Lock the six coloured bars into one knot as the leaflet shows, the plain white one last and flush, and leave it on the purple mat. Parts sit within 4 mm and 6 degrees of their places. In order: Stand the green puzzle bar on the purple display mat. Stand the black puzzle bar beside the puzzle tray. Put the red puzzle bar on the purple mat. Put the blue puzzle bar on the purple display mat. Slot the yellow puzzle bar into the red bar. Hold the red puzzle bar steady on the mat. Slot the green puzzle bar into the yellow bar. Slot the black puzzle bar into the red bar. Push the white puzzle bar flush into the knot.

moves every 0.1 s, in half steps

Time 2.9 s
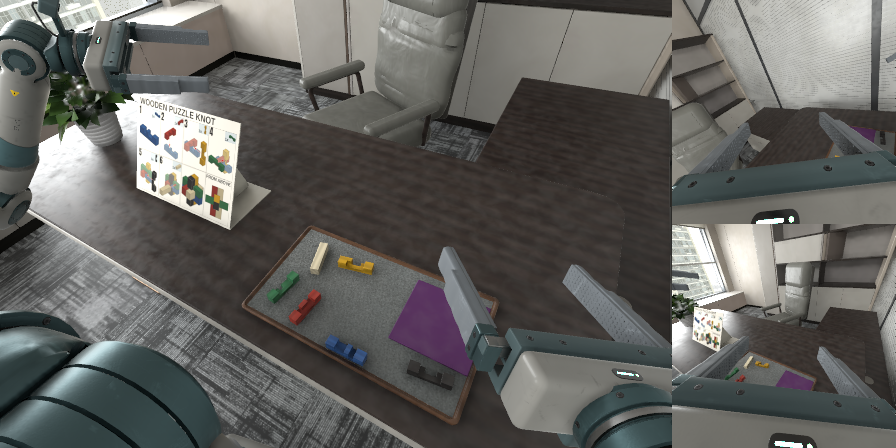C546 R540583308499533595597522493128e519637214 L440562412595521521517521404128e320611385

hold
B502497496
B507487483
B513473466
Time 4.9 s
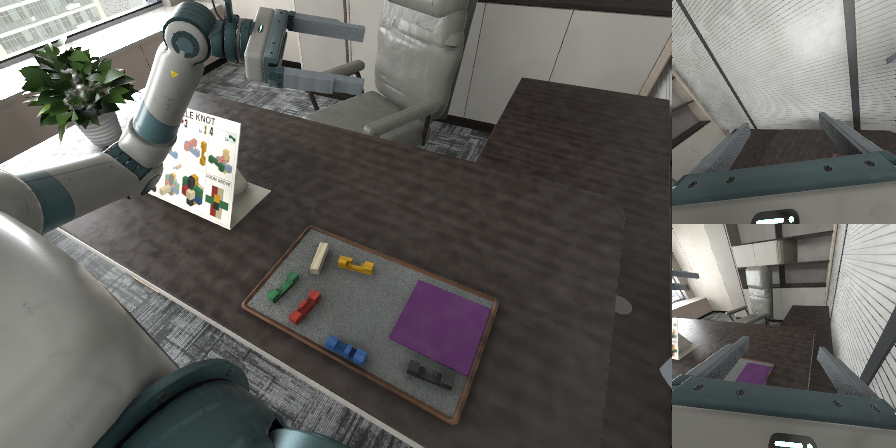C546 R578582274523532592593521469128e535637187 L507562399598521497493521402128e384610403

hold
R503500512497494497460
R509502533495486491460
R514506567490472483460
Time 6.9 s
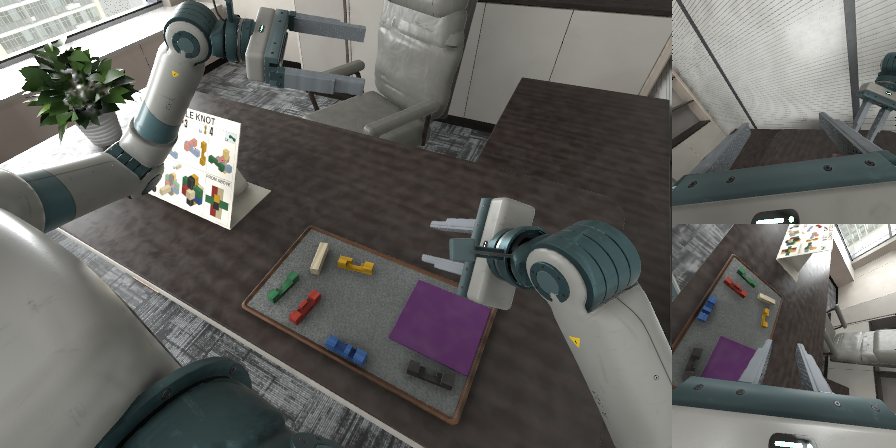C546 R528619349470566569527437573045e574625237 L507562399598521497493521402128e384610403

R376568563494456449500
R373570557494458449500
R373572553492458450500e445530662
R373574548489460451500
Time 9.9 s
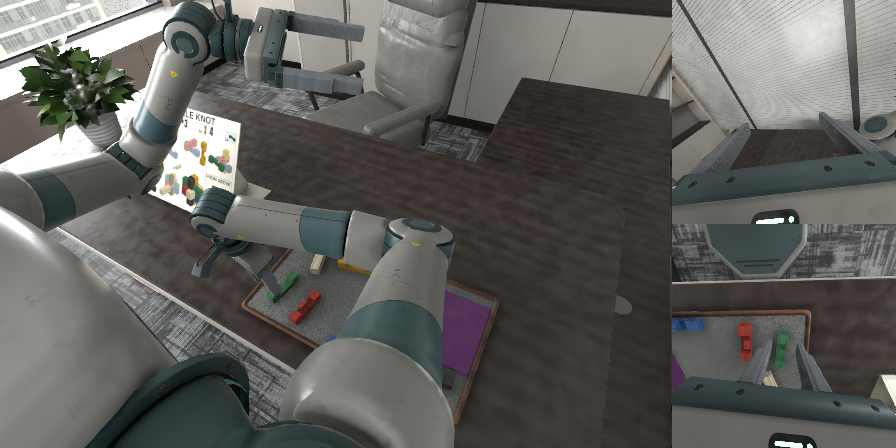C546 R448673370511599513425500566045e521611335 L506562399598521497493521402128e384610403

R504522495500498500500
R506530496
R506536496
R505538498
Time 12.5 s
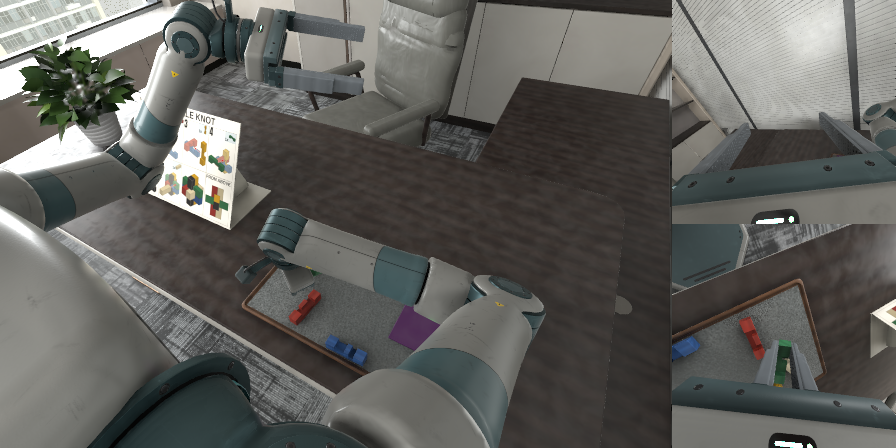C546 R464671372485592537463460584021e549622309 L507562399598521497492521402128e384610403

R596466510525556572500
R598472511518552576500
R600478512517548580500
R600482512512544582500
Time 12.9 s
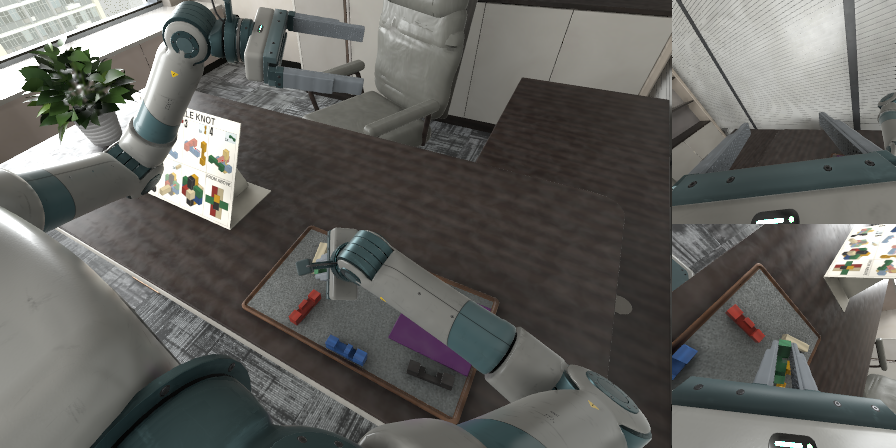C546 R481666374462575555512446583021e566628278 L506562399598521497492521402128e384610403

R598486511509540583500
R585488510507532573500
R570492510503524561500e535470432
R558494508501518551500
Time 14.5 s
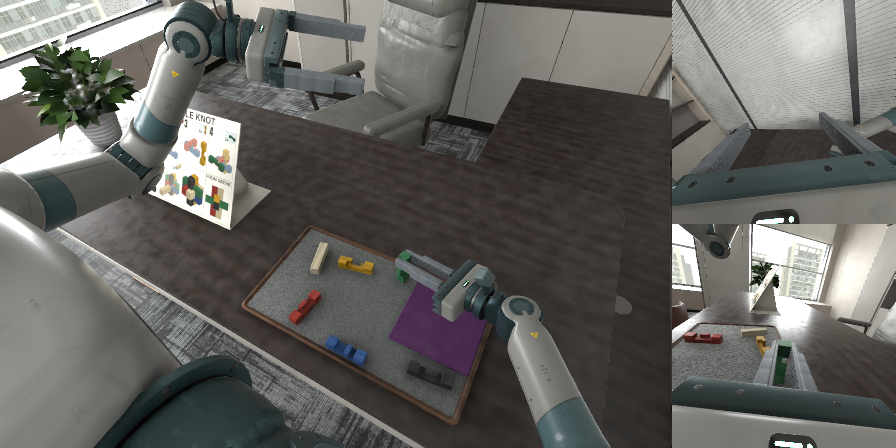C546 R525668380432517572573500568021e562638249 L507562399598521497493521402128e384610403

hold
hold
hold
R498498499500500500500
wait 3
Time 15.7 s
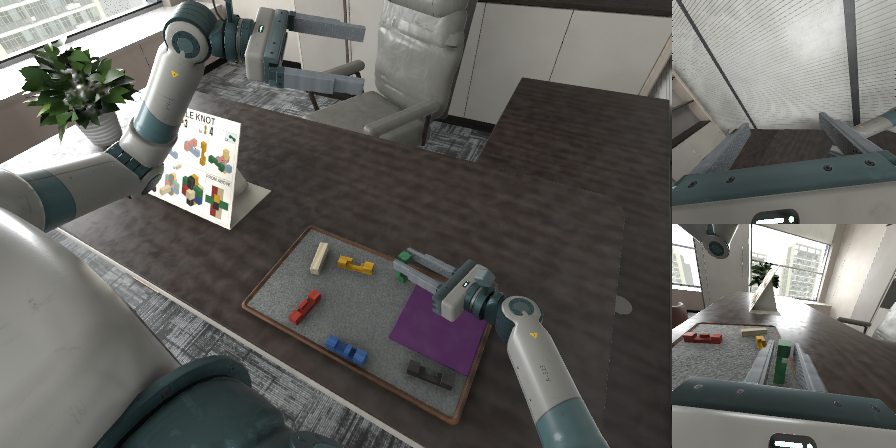C546 R525668380433517572573501568036e562638249 L507562399598521497493521402128e384610403

R504494491
R509486484
R517474477
R523462469500498496500
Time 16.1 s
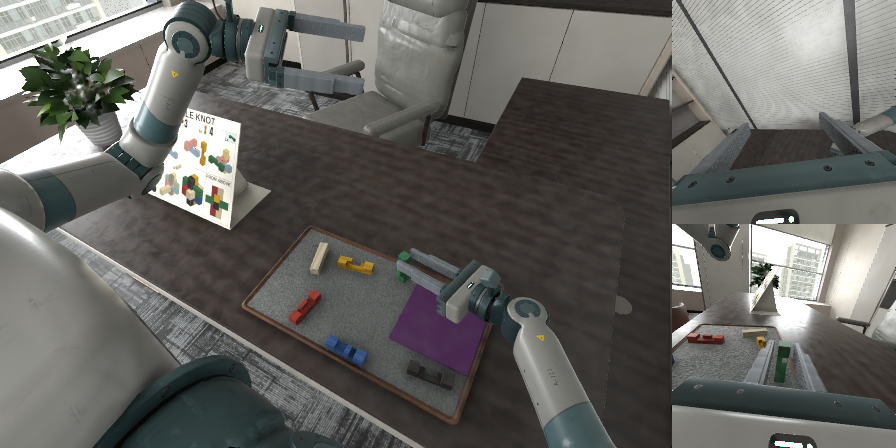C546 R527665378433517572573501568036e563637247 L507562399598521497492521402128e384610403

R525456459500490485500
R520458450498480471500
R512470440496468454500
R509484432497456444500
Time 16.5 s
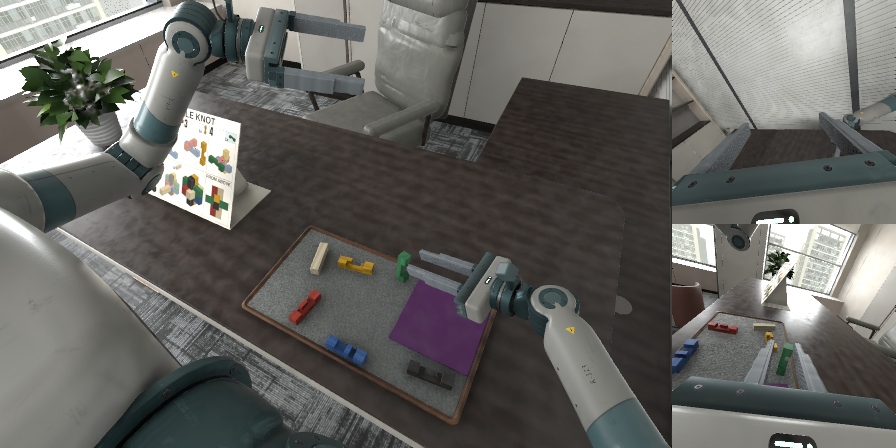C546 R531659369429531563563488577036e572627243 L507562399598521497493521402128e384610403

R506498424496444435500
R505508421496434435500
R504512418496428437500
R506516419494422440500
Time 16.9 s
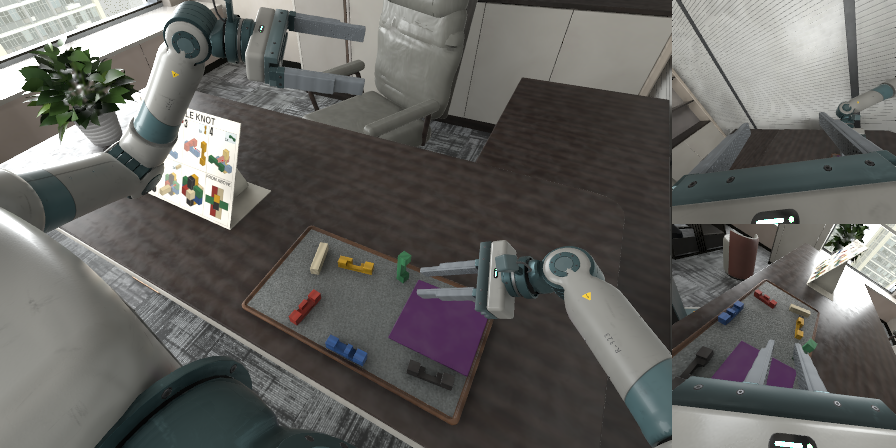C546 R532661355427560534521472594036e582614247 L507562399598521497493521402128e384610403

R506516419494418445500
R505518421492414450500
R503518420490412458500
R502520422488410464500
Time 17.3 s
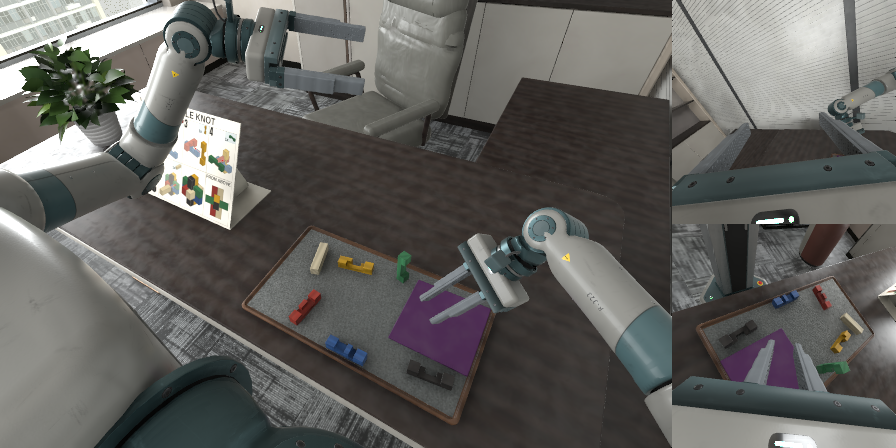C546 R533664342440580497465477591036e585607258 L507562399598521497493521402128e384610403

R502524422483408470500
R502528426480408476500
R502528433478412481500e486480595
R502528442479422488500e490466590
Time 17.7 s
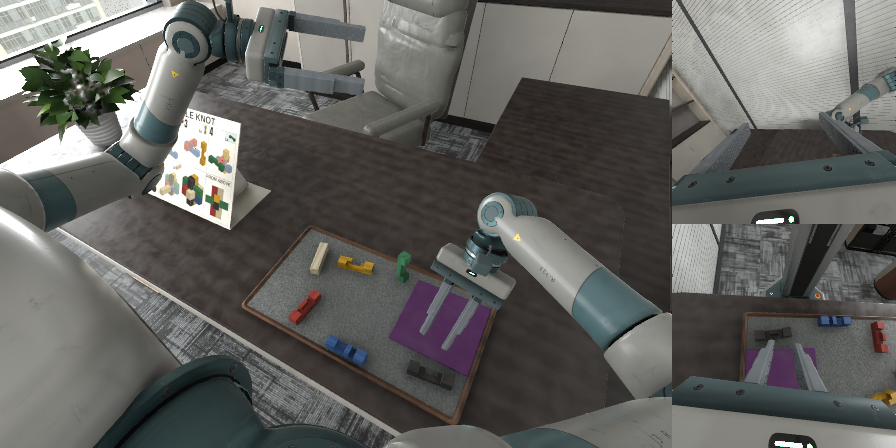C546 R534669329463585462421494561036e583605272 L507562399598521497493521402128e384610403

R502522457482440492500e494456581
R501516470486460496500e496466557
R501506483493480497500
R500502491
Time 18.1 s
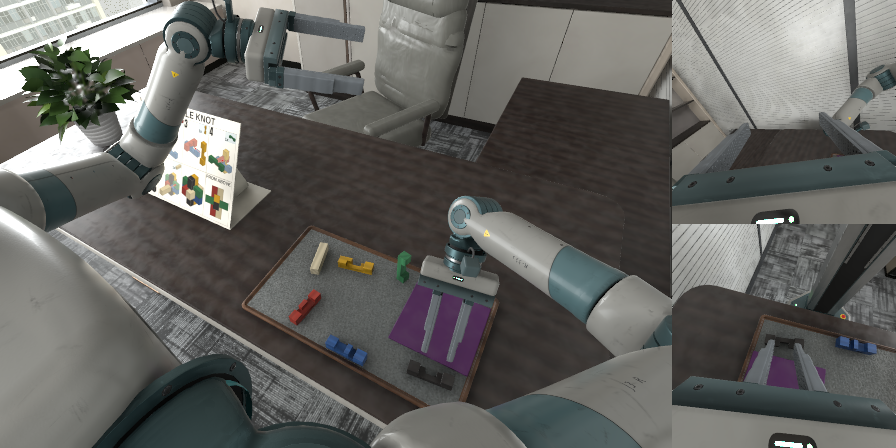C546 R535672324476582448409500541036e582599282 L507562399598521497493521402128e384610403

hold
hold
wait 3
R496498500
hold
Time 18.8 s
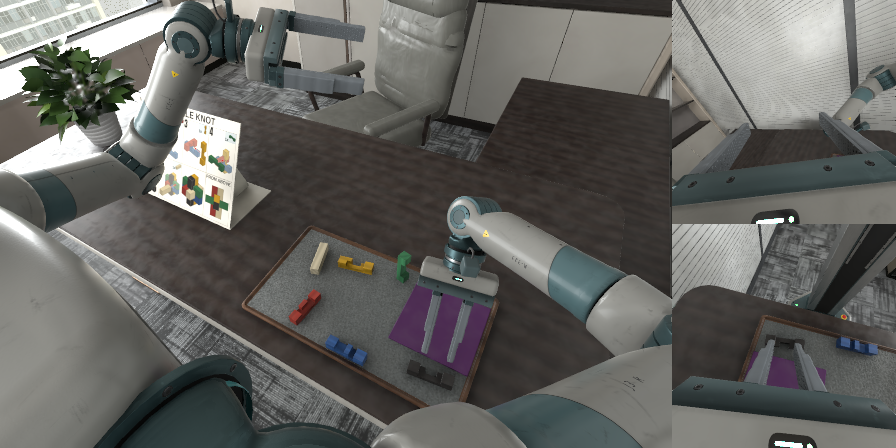C546 R535672324477582448409500541036e582598282 L507562399598521497493521402128e384610403

hold
hold
R498500499500500500540
R498500499500500500540
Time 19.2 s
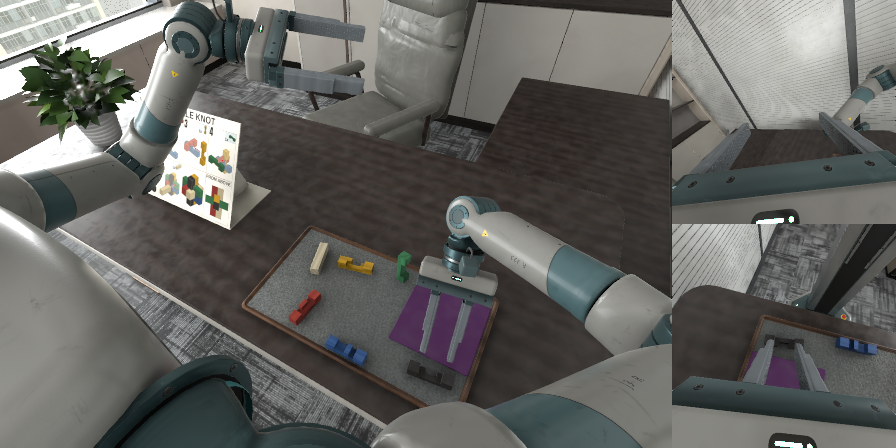C546 R534672325476582448409500541054e582599283 L507562399598521497493521402128e384610403

R498498499500500500540
R499498497500500500529
hold
hold
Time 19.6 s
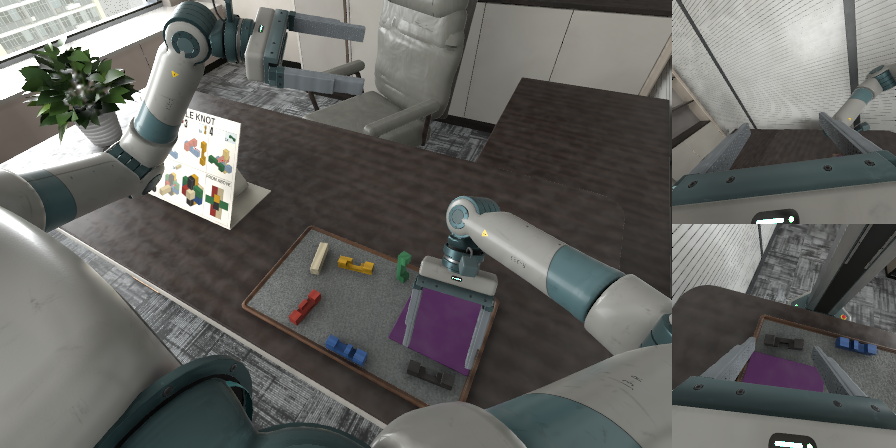C546 R534672324476582448409500541105e582599283 L507562399598521497493521402128e384610403

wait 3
R499502497
R497506497
R494516493
R492524490
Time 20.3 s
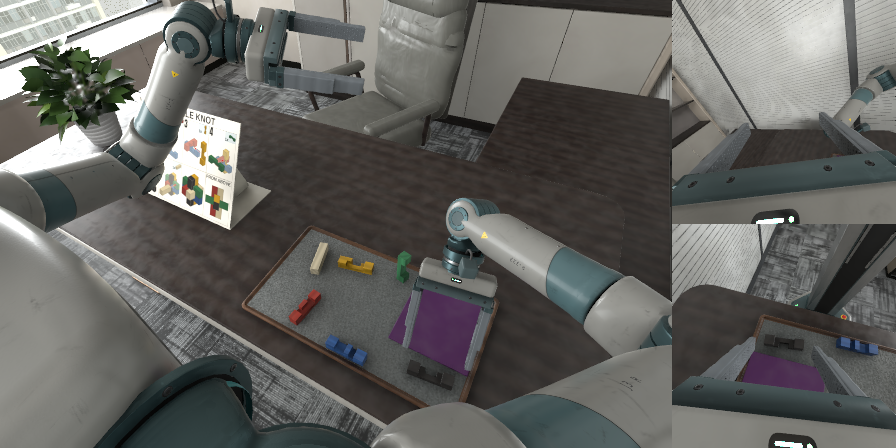C546 R534674324476582448409500541105e582599282 L507562399598521497493521402128e384610403

R490532487
R491536485
R493534486
R493530486
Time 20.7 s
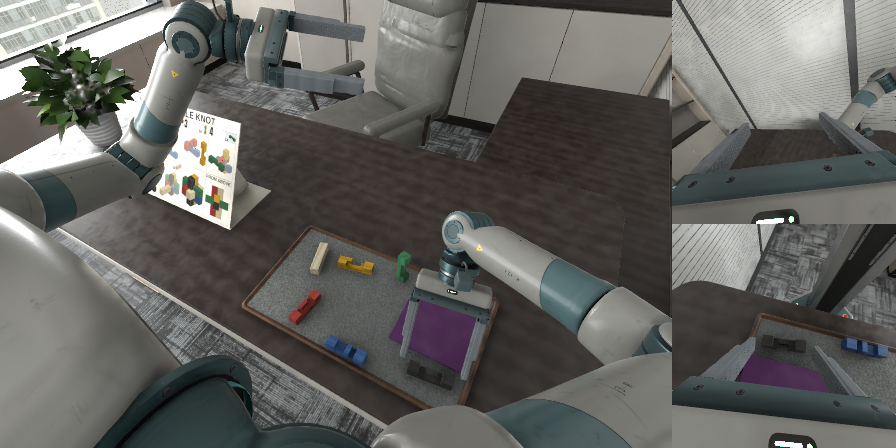C546 R533680322476582448409500541105e581602281 L507562399598521497493521402128e384610403

R495524491
R496516494
R497508497
hold
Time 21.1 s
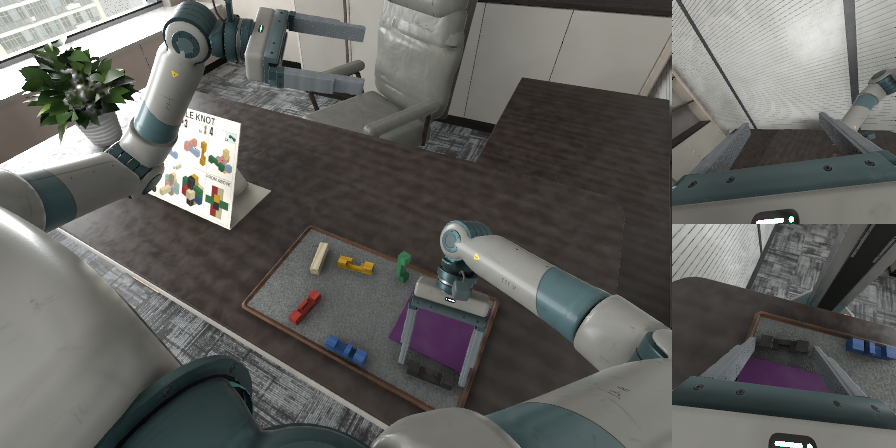C546 R532683321476582448409500541105e580604281 L507562399598521497493521402128e384610403

hold
hold
R499500497500500500460
R499500497500500500460
R498498499500500500460
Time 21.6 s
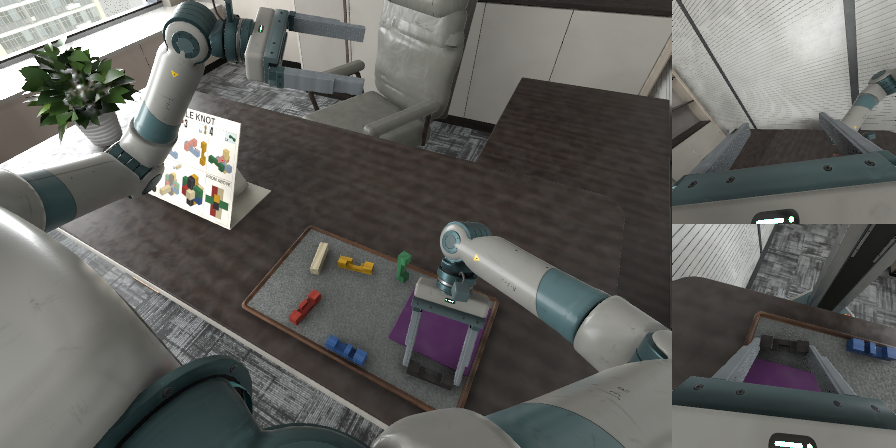C546 R532684321476582448409500541087e580604281 L507562399598521497493521402128e384610403

R498498499500500500490
R498496499500500500490
R498490499501502498490
R497482501500510496500
R497472503500524489500
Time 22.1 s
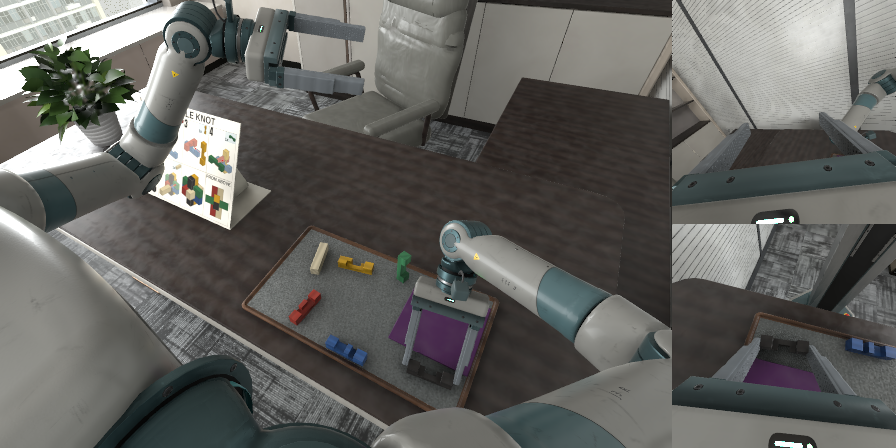C546 R532682321476582448410501543087e581604280 L507562399598521497493521402128e384610403

R494466504497542481500
R492462507495562476500
R489464510495578472500
R487466514493590471500
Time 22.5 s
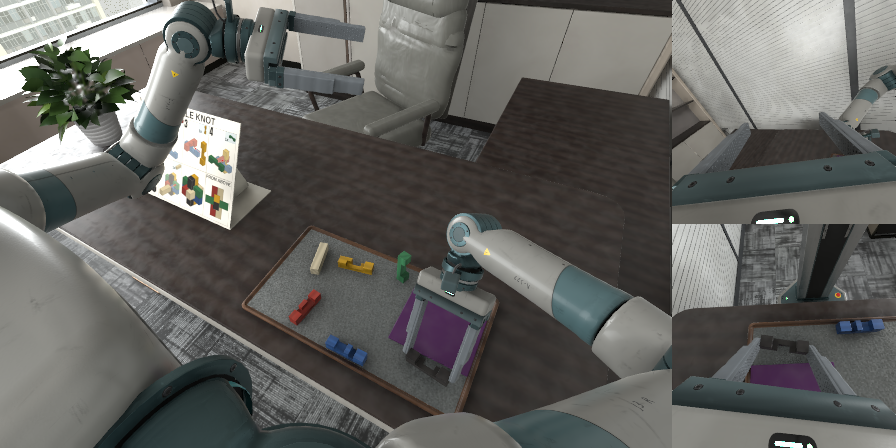C546 R531677322472585456429513570087e583601276 L507562399598521497492521402128e384610403

R485468515491594472500
R484470517489596475500
R483472519487596479500e513482471
R482476520486596483500
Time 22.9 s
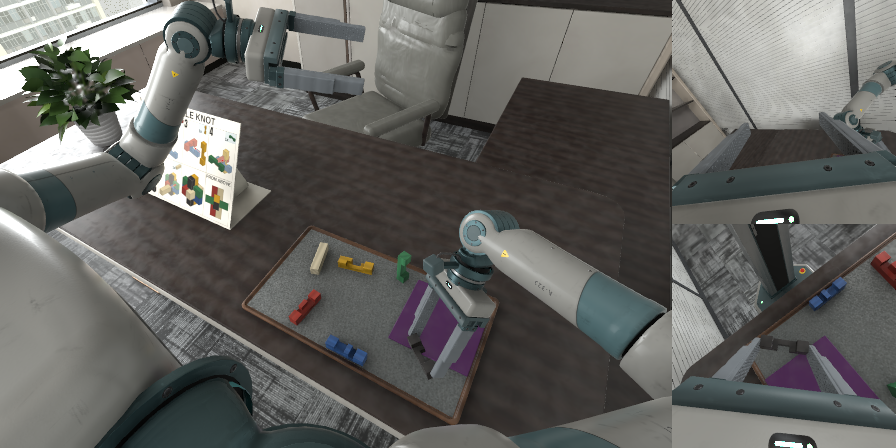C546 R528672325464588469482526595087e586598269 L507562399598521497492521402128e384610403

R481476522483596484500
R479480523482598487500
R478480525482598492500
R478482525480598495500
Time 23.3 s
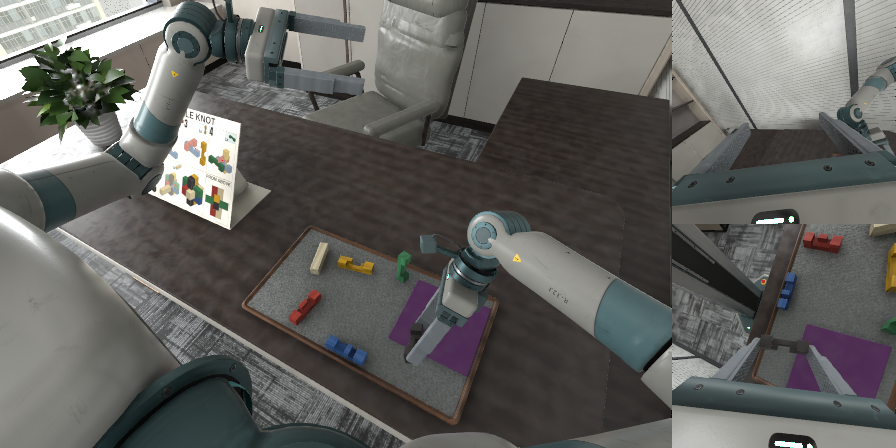C546 R525668329458589483540535585087e588596264 L507562399598521497492521402128e384610403

R478484525479596497500
R478488525478596501500
R477490527476596505500
R476490529476596509500
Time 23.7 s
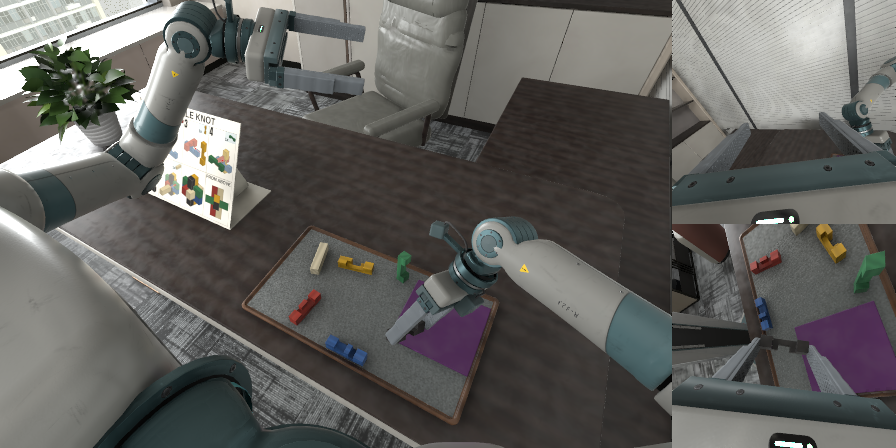C546 R521666334453588498579543543087e589597259 L507562399598521497492521402128e384610403

R475494526475596513500
R475494526473594516500e500508476
R475496526474594519500e499506478
R476498529472592523500
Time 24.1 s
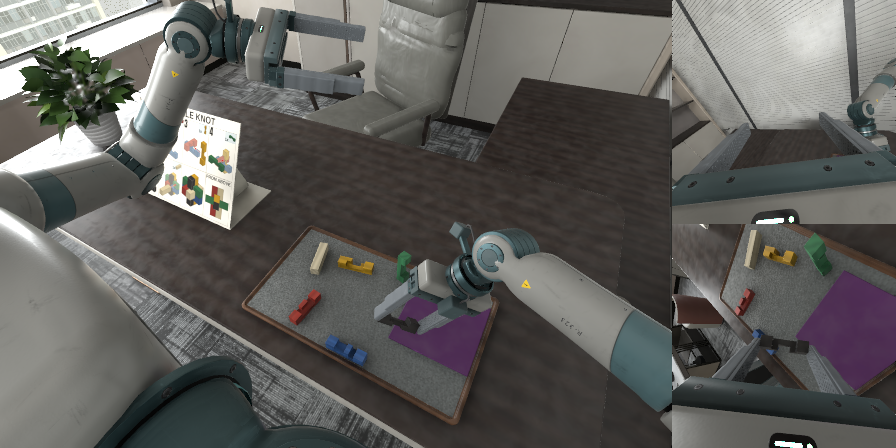C546 R517665339448585512584553487087e589599255 L507562399598521497492521402128e384610403

R476500529471592526500
R476504529469590530500
R477506527470588533500
R475506526470586537500
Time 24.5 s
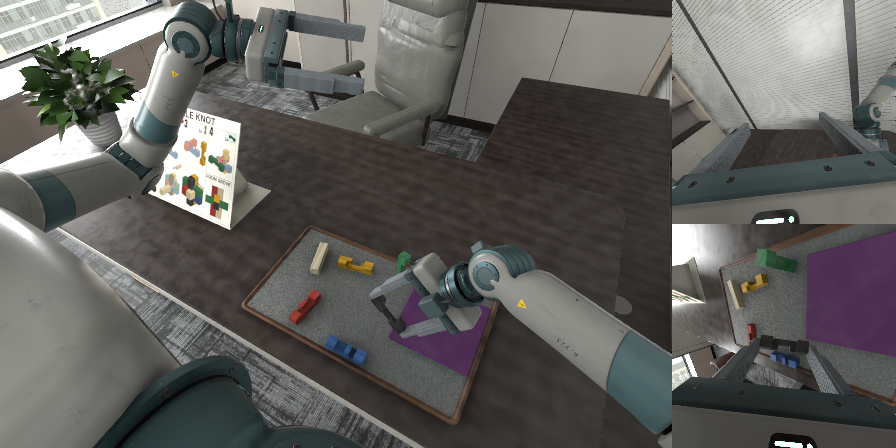C546 R513666344445579527552557437087e587602251 L507562399598521497492521402128e384610403

R475508526469586539500
R476510524468584543500
R478512525468582547500
R478516525469580550500
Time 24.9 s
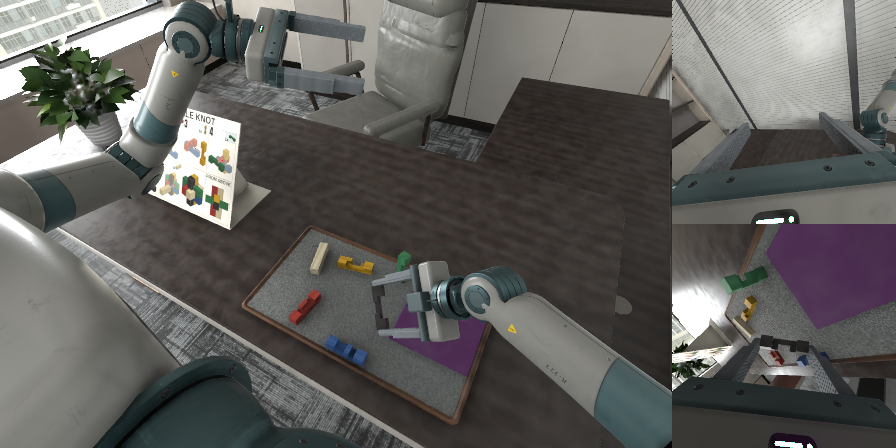C546 R509668349443572540499548412087e585608246 L507562399598521497492521402128e384610403

R480518526467578553500e477542479
R478522525467576555500
R480528524469570554500
R476538524473558549500
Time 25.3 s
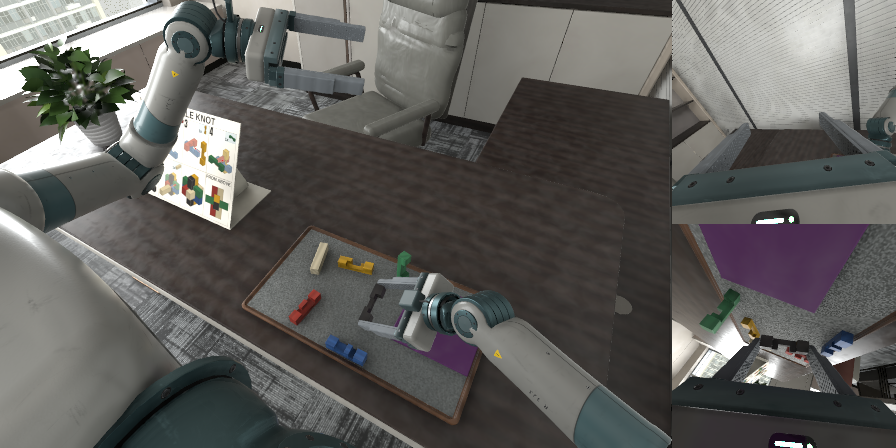C546 R506672354443563553447521418087e580616242 L507562399598521497492521402128e384610403

R479546523480546539500
R482550520488530527500
R486546516493518515500
R491532509
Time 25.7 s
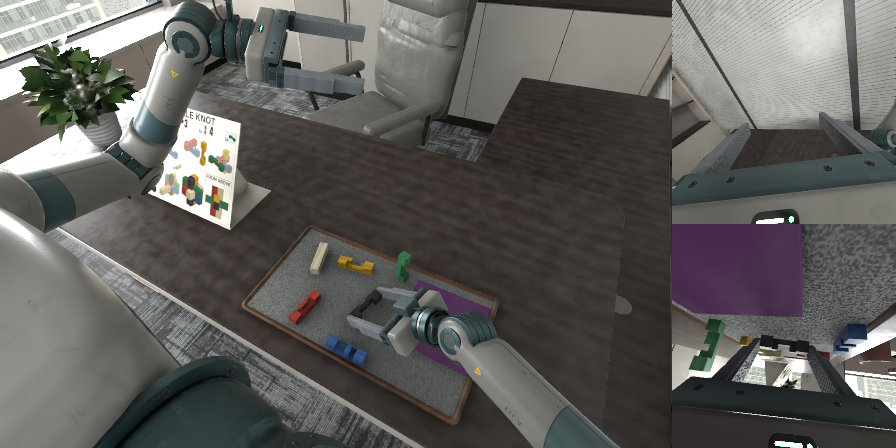C546 R502680357444557559428501431087e573626241 L507562399598521497493521402128e384610403

R494518504
R498506499
hold
hold
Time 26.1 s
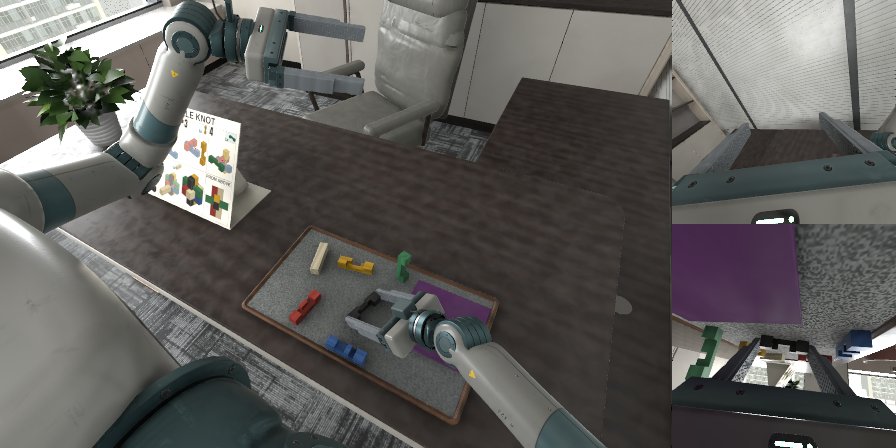C546 R502682358444557560427500432087e572627241 L507562399598521497493521402128e384610403

R499502497498500499515
hold
hold
R502492496
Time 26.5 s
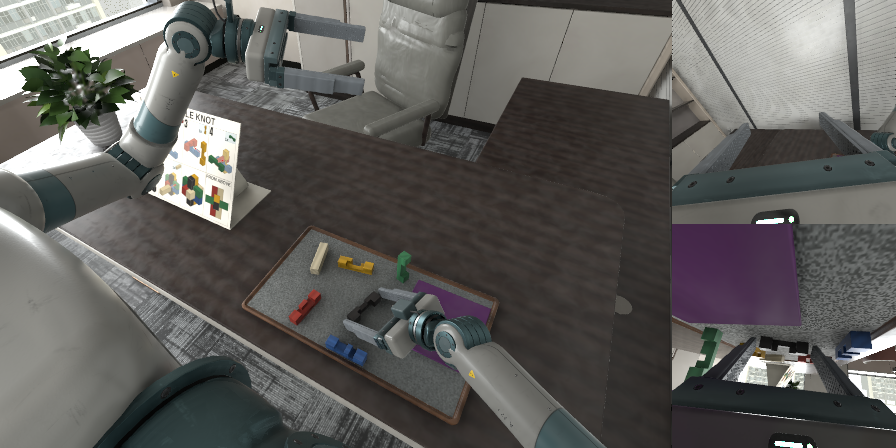C546 R502683358444557560427500432102e572627241 L507562399598521497493521402128e384610403

R503486493e511486500
R508476488503498499500
R512466483503496497500
R510458483507486490500
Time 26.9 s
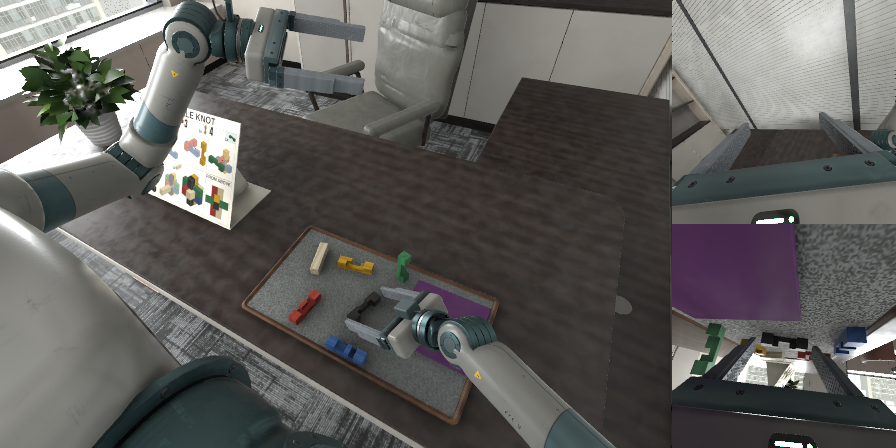C546 R503680357444557560427501431102e574624240 L507562399598521497493521402128e384610403

R507456485512474479500
R498462495518456469500
R490470502525442459500
R485476509529432454500
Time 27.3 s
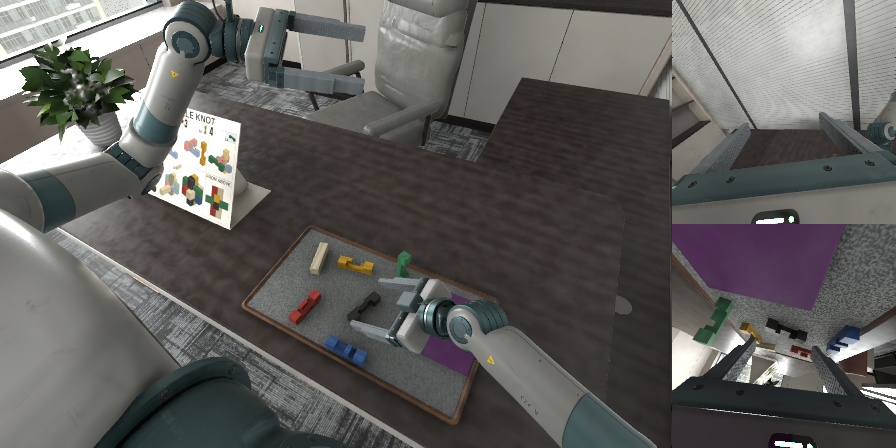C546 R504673355441561553446519418102e579618243 L507562399598521497493521402128e384610403

R481482509532426453500
R478484510535424456500
R478486510536422459500
R478486510536420464500e504480579
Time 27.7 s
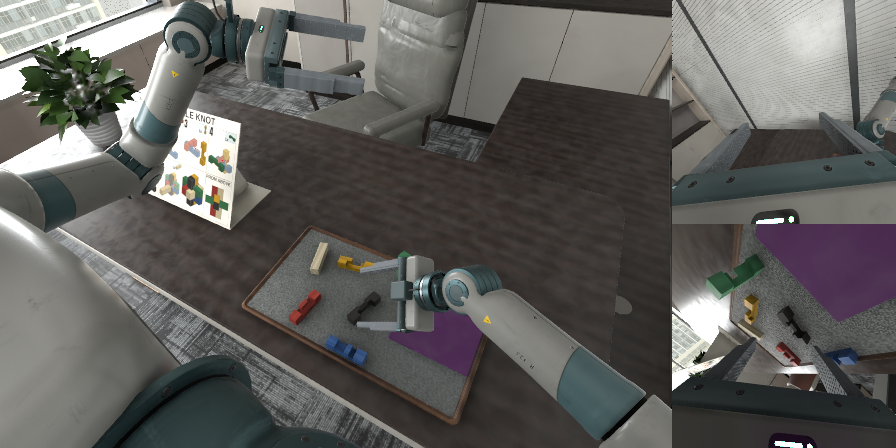C546 R501671357438567541488544411102e581615255 L507562399598521497493521402128e384610403

R479488513537420466500e499482581
R477490512537418471500e494484581
R477492512538418473500
R475492511538418478500
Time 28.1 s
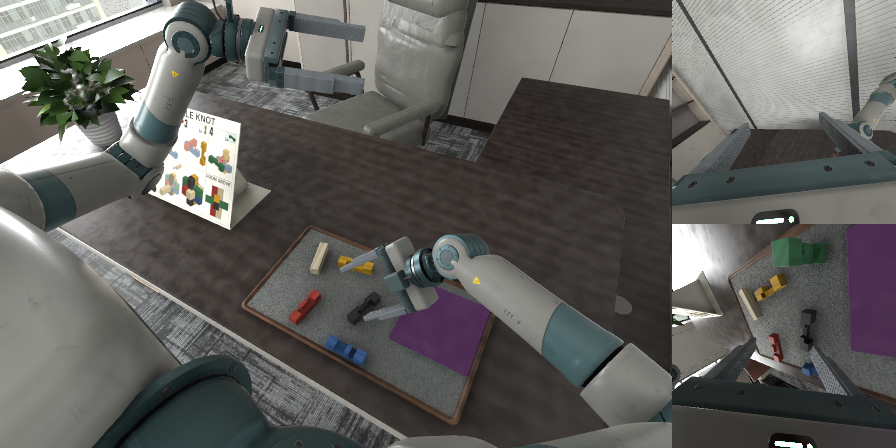C546 R497669359435573523545561434102e580612269 L507562399598521497493521402128e384610403

R475492513539416480500
R475494513538416484500
R477496512539414487500
R477496512539414491500
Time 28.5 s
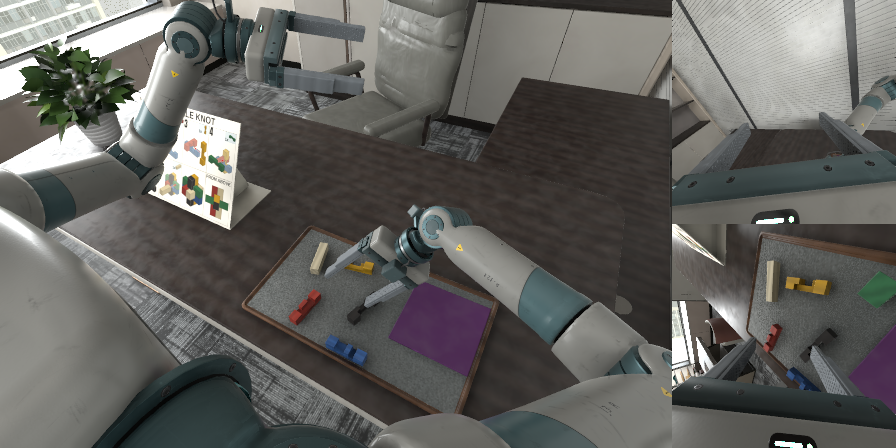C546 R493668362435575507573565481102e576611282 L507562399598521497493521402128e384610403

R477498512539414496500
R475498513539414500500
R475500513538414504500
R476500514539414506500
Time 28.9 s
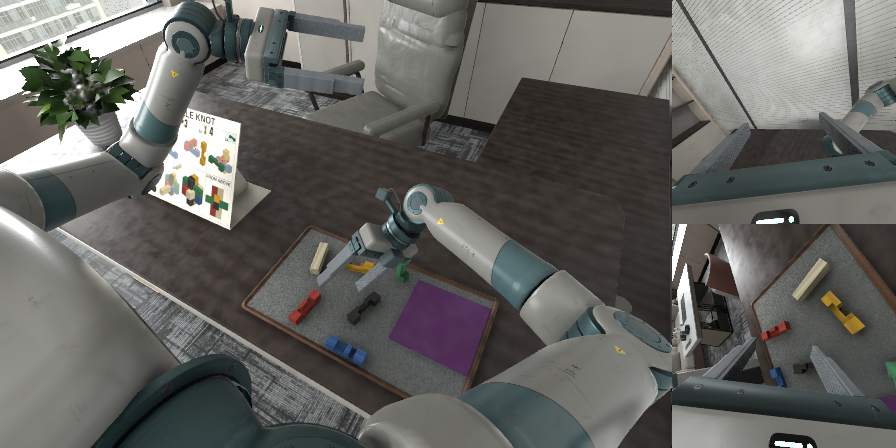C546 R489668364436576491569563536102e570611294 L507562399598521497493521402128e384610403

R477502512537414510500
R477502512537414515500
R475504511536414516500
R477504512537416521500
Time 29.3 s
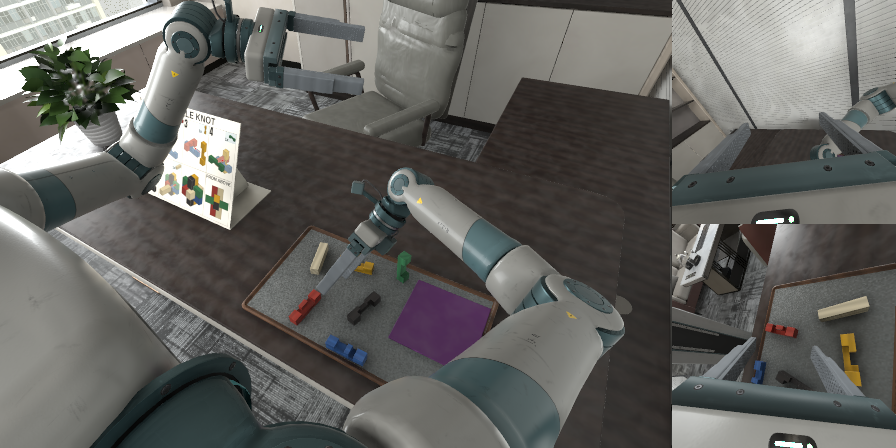C546 R485669366439575474534554577102e561611306 L507562399598521497493521402128e384610403

R477506512535416524500
R478506510533416528500
R478508510532418532500
R479510508531418534500
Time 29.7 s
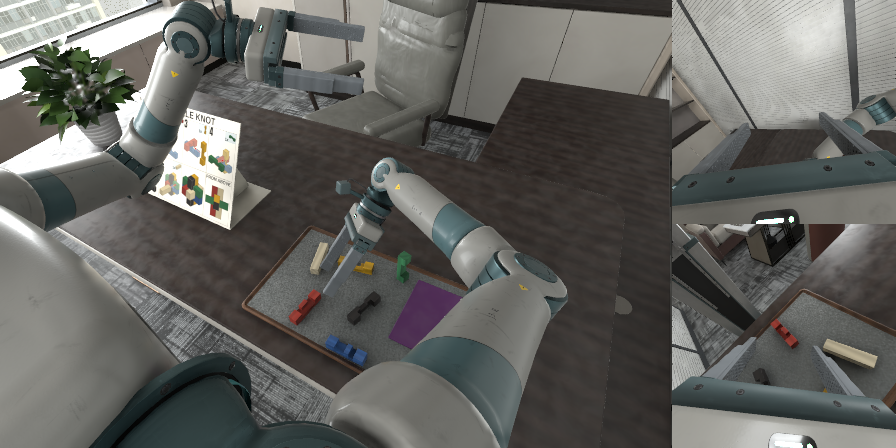C546 R481670369443571459481538591102e550612317 L506562399598521497493521402128e384610403

R481512509531420538500
R483514508529424539500
R486514507524430539500
R488512503520444533500
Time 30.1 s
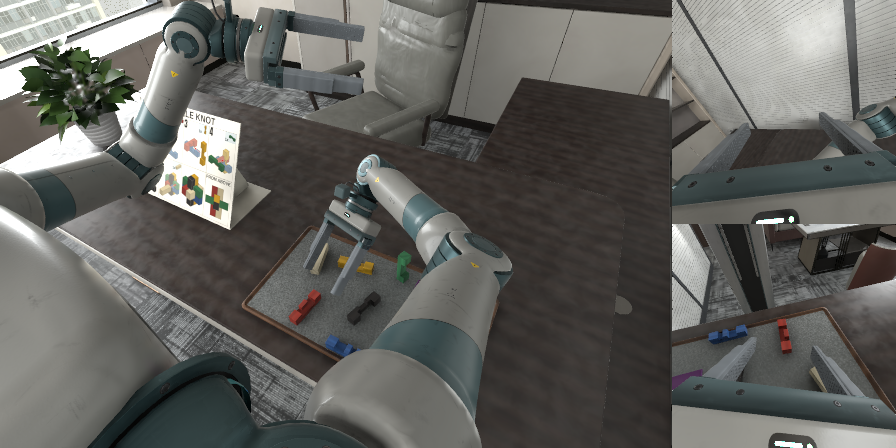C546 R478673371449566445435513575102e536611327 L506562399598521497493521402128e384610403

R491508500515458524500
R496504498509476515500e468488523
hold
R501498498
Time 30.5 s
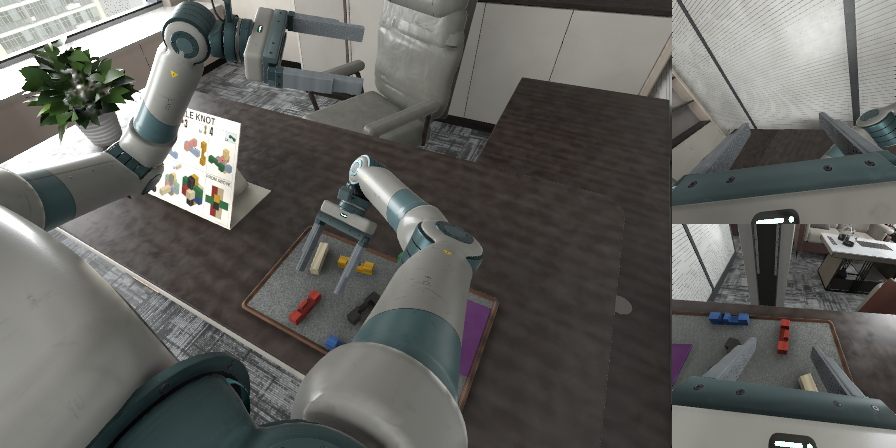C546 R477674371452564439421500562102e529610332 L506562399598521497493521402128e384610403

hold
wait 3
R502498496
R502498495
hold
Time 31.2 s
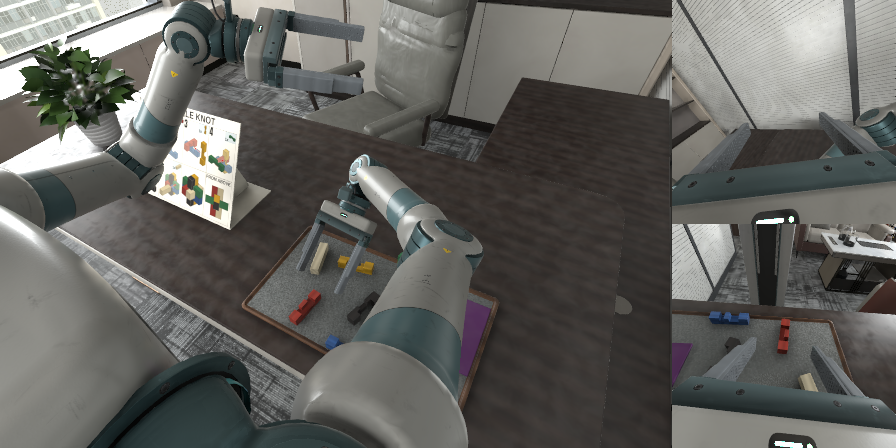C546 R477674371453564439421500562102e529610332 L506562399598521497493521402128e384610403

hold
hold
R499504493500500500460
R494512489500500500460
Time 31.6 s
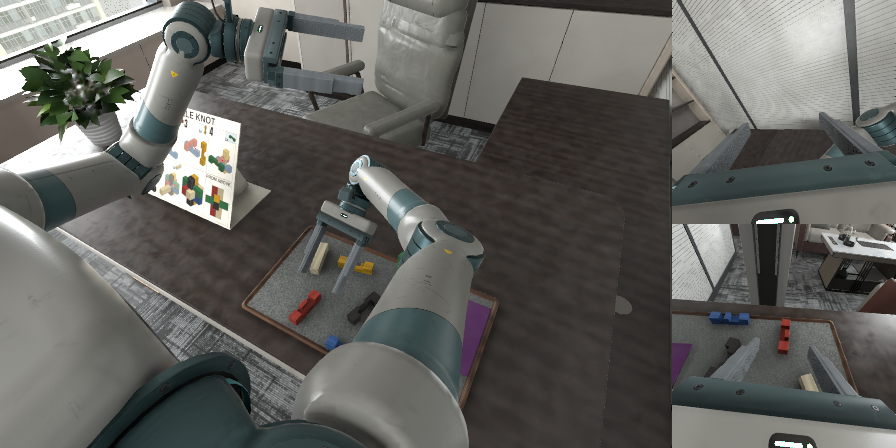C546 R477675371452564439421500562075e529610332 L506562399598521497493521402128e384610403

R490524483500500500460
R487532479503500499482
R486536478
R487534479
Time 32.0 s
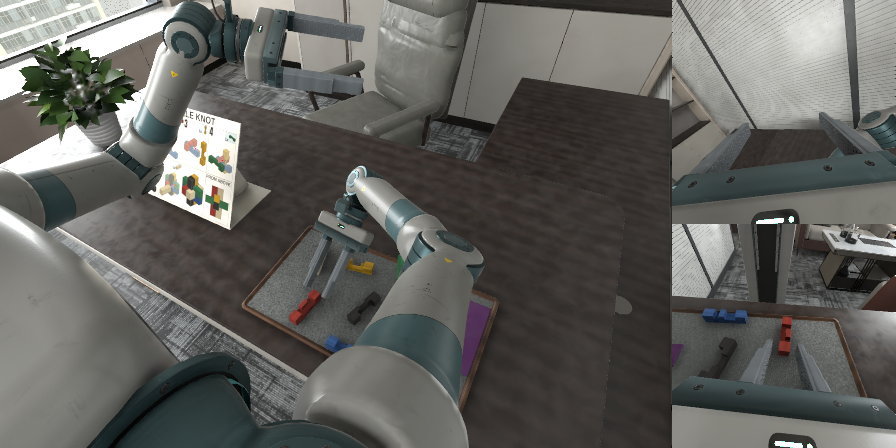C546 R474681368453564440421500562044e530613330 L506562399598521497493521402128e384610403

R489528484
R493518490
R496508494
R498502495
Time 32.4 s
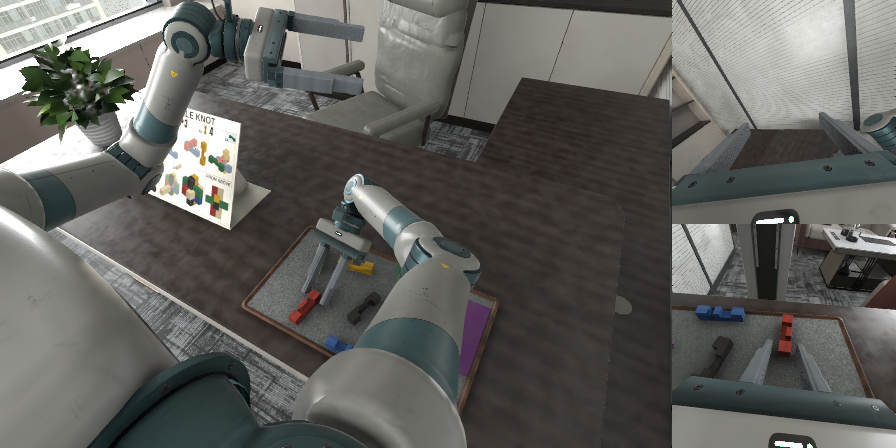C546 R473684366453564440421500562044e529615329 L506562399598521497493521402128e384610403

hold
hold
hold
R499498497500500500460 L500498496500500500460
R499498497500500500460 L500498496500500500460
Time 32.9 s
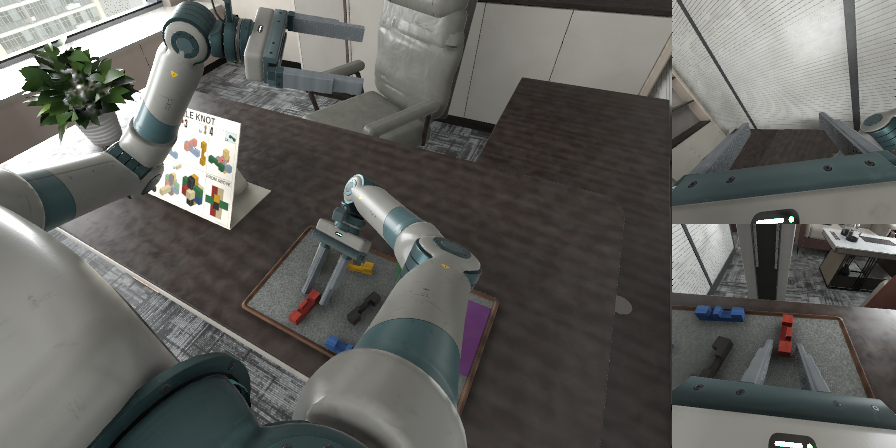C546 R473684366453564440421500562026e529615328 L506562399598521497493521402113e384610403

R500498496500500500460 L502498496500500500460
R502498496500500500490 L502498496500500500460
R502498496500500500490 L502498496500500500460
R501498498500500500490 L500498496500500500471
